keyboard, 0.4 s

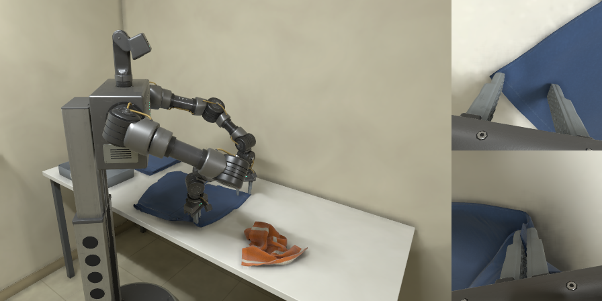R -98 810 1233, 3 97 23, -55 21 -81, 3. L 125 826 1530, 0 100 0, -96 0 -26, 54. Base. Camera 850, 1 36 93, 100 -4 0

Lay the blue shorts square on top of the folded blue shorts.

R> x3 L> f8
